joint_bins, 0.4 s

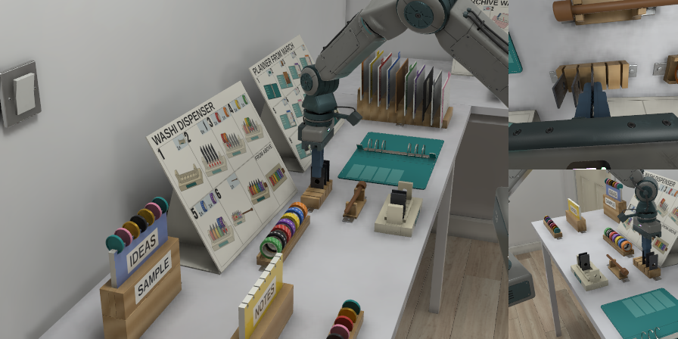R joints -1 45 -33 96 30 48 -34, 563 -204 849, 0 0 -100, 18 98 0, 2. Torso joints 483. Camera 428 1382 1515, 16 -91 -38, -98 -17 -1

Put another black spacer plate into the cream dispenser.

126 121 125 126 123 136 131 0 128
